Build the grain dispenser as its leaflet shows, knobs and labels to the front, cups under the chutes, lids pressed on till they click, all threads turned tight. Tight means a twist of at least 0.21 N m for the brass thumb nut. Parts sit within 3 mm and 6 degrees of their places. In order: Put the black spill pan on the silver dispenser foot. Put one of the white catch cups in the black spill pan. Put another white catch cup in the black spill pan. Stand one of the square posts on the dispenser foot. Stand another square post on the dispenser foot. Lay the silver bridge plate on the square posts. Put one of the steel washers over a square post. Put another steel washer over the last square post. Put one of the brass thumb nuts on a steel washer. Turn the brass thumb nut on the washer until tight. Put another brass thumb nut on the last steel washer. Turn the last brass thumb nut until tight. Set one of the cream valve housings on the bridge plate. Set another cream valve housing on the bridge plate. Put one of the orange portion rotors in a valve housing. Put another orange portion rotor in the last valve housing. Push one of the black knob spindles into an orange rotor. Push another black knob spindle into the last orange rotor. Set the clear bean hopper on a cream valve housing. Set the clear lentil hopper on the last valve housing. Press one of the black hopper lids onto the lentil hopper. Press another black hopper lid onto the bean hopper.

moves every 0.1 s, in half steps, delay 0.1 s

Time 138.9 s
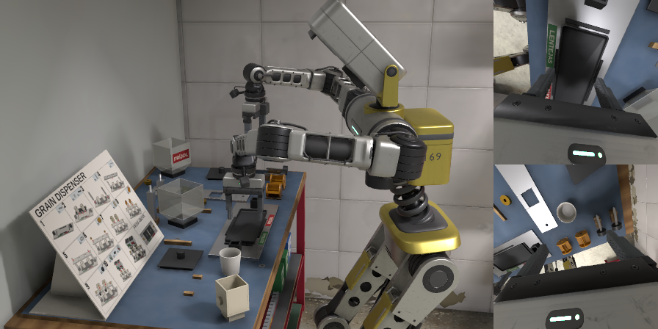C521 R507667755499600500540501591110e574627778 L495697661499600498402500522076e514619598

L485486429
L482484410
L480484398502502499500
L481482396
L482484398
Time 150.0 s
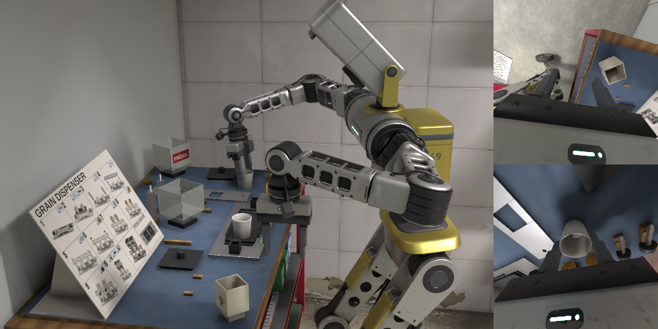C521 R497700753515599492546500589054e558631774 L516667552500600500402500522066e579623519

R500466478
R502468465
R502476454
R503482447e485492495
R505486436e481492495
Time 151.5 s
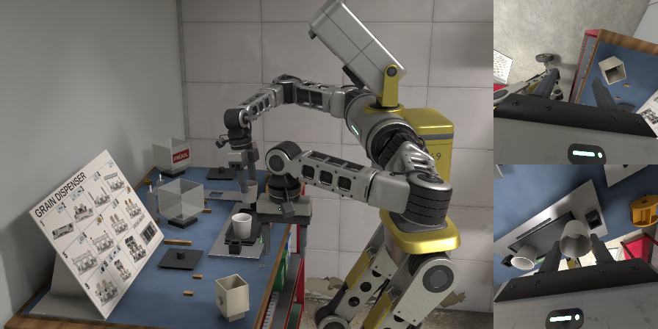C521 R500688691515599493546500589054e529628755 L516667552500600500402500522066e579622519

R503524458e475504473
R501528474
R499528487
R501518497
hold
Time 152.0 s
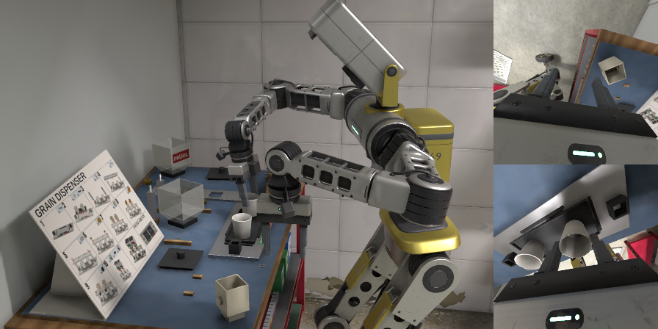C521 R500695683515598492546500589054e525630751 L516667552500600500402500522066e579622519

R498500501
hold
hold
R500502500
R502506499
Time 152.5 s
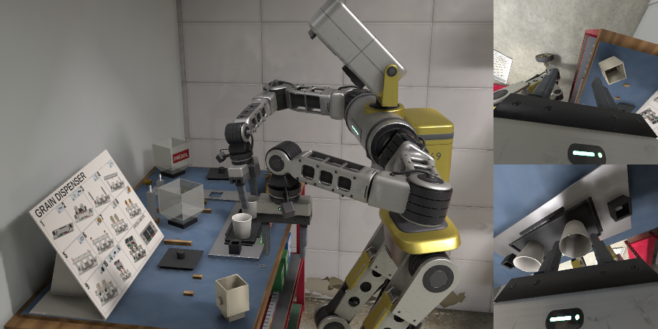C521 R500695683515599492546500589054e525630751 L516667552500600500402500522066e579622519

R503508501
R501508502
R500506500
hold
hold
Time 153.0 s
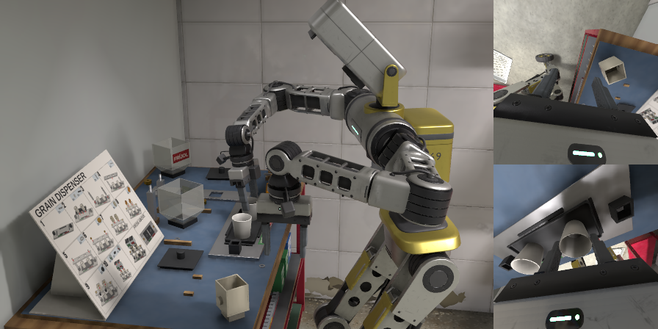C521 R500697683515599492546500589054e525631751 L516667552500600500402500522066e579622519

hold
R500500500500500500512
hold
hold
R500498500
R498484501
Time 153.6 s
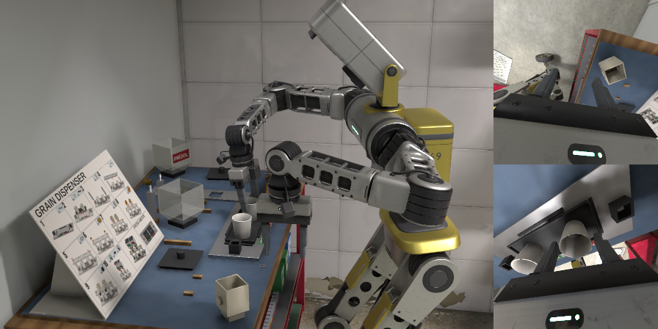C521 R500697683515599492546500589066e525631751 L516667552500600500402500522066e579623519

R496466501
R485448506501498502500
R470440512501496504472
R451448517502494506500
R436462523505494507500
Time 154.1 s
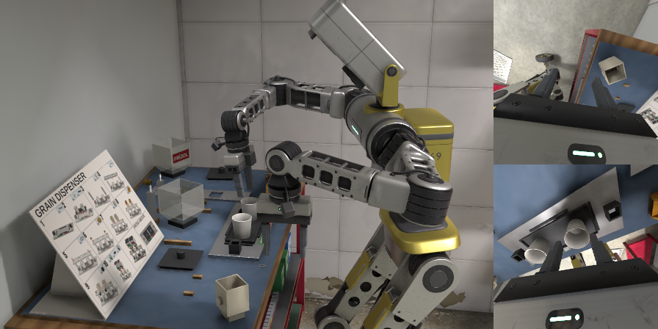C521 R494684686513599493544500590038e525626750 L516667552500600500402500522066e579622519

R415472531506492510500
R400478535506488515500e485484478
R390480538506488515500e483482472
R383482541506488517500
R381486542506486517500
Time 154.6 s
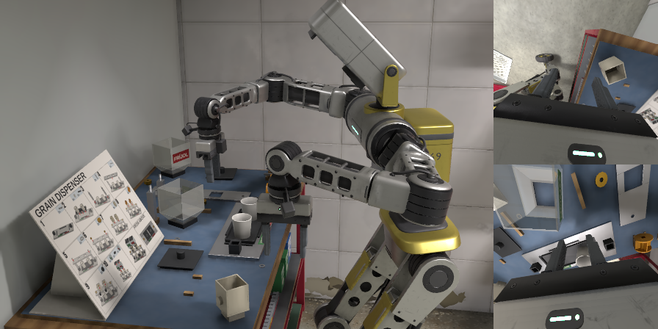C521 R467677696501600499535500594038e520622744 L516667552500600500402500522066e579623519

R383490541506486517500
R392494537505488518500
R405494532504490516500
R427498526504492511500
R443502518502494510500
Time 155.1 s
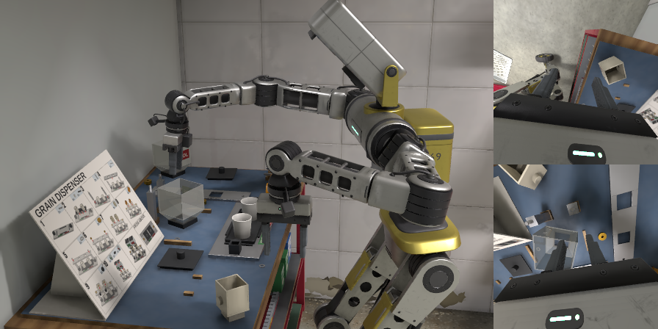C521 R442675705489599503525500597038e515622733 L516667552500600500402500522066e579623519

R450508515502496510500
R456512515503496507500
R468520510502496506500
R481526505
R493518503
